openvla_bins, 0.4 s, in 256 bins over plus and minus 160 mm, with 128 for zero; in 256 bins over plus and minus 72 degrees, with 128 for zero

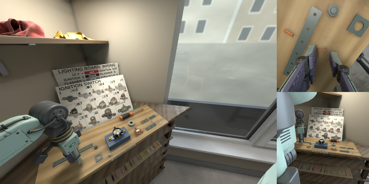R -266 281 394, 0 88 47, 89 21 -41, 25. Base. Camera 483, 0 -88 -47

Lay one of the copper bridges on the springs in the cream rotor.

128 135 132 128 128 128 49 128 128 128
